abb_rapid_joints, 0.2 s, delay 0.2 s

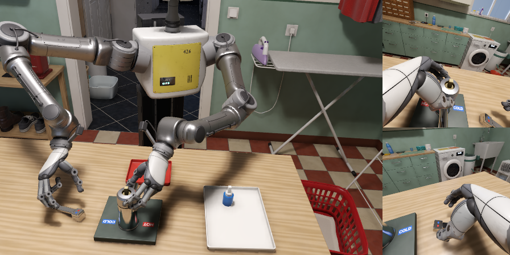R joints 77 103 -99 117 -145 41 -40, 560 -505 81, 51 32 -80, 50 -87 -3, 72, tips 11 7 134, 26 94 135, 7 95 135, -11 43 71. L joints 76 1 -50 57 -135 47 -103, 672 -342 133, -6 -70 -71, -100 8 1, 47, tips 13 -17 134, 26 -80 136, 6 -81 135, -11 -44 65. Torso joints 663. Base. Camera 1333 -454 773, -78 35 -52, 37 93 6
T_ROB_R: MoveAbsJ [77.1,102.7,-99.4,117.1,-144.7,40.9,-39.6], vmax, fine, tool0;
T_ROB_R: g_MoveTo 71.6;
T_ROB_R: Set_thumb [11.5,7.1,133.7];
T_ROB_R: Set_index [25.6,94.5,135.2];
T_ROB_R: Set_middle [7.3,95.4,135.0];
T_ROB_R: Set_ring [-10.9,43.3,71.1];
T_ROB_L: MoveAbsJ [75.6,1.1,-50.2,56.9,-135.5,47.2,-102.7], vmax, fine, tool0;
T_ROB_L: g_MoveTo 47.4;
T_ROB_L: Set_thumb [13.0,-16.7,134.1];
T_ROB_L: Set_index [26.2,-80.1,135.6];
T_ROB_L: Set_middle [6.1,-80.5,135.0];
T_ROB_L: Set_ring [-10.8,-43.5,65.0];
Set_torso [663.4];
Set_base [0.0,0.0,0.0];

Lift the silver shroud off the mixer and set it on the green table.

T_ROB_R: MoveAbsJ [82.4,98.5,-95.4,117.4,-131.9,63.4,-36.8], vmax, fine, tool0;
T_ROB_R: g_MoveTo 71.9;
T_ROB_R: Set_thumb [11.1,6.8,133.6];
T_ROB_R: Set_index [25.6,94.7,135.2];
T_ROB_R: Set_middle [7.2,95.2,135.0];
T_ROB_R: Set_ring [-10.9,43.4,70.6];
T_ROB_L: MoveAbsJ [78.3,2.1,-49.2,58.2,-134.0,49.6,-101.9], vmax, fine, tool0;
T_ROB_L: g_MoveTo 32.8;
T_ROB_L: Set_thumb [19.1,-67.6,115.1];
T_ROB_L: Set_index [23.1,-53.2,127.7];
T_ROB_L: Set_middle [5.7,-55.7,125.8];
T_ROB_L: Set_ring [-10.8,-45.1,61.0];
Set_base [-0.2,0.1,0.0];
